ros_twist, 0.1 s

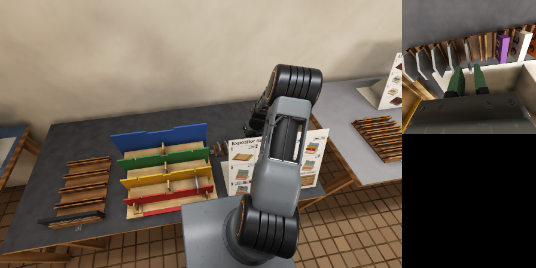R 474 -177 108, 0 1 -100, 0 -100 -1, 22. Base. Camera 12 154 848, 57 -10 -81, -17 -99 0

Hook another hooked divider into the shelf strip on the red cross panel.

twist: {linear: {x: 0.000, y: 0.000, z: -0.019}, angular: {x: 0.00, y: 0.00, z: 0.00}}
gripper: {position: 0.022}
cmd_vel: {linear: {x: 0.000, y: 0.000}, angular: {z: 0.00}}
